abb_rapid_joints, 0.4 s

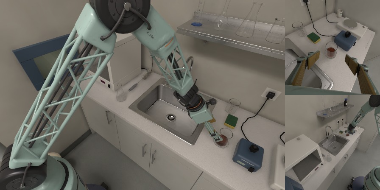R joints 29 36 114 74 -18 129, 753 -520 144, 34 -54 -77, -84 -54 0, 115. Torso joints 154. Camera 104 -490 856, 59 44 -67, 60 -80 1
MoveAbsJ [29.1,35.5,113.5,74.2,-18.4,128.9], vmax, fine, tool0;
g_MoveTo 115.3;
Set_torso [153.8];

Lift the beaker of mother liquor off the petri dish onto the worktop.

MoveAbsJ [30.5,42.0,107.7,69.2,-18.0,132.7], vmax, fine, tool0;
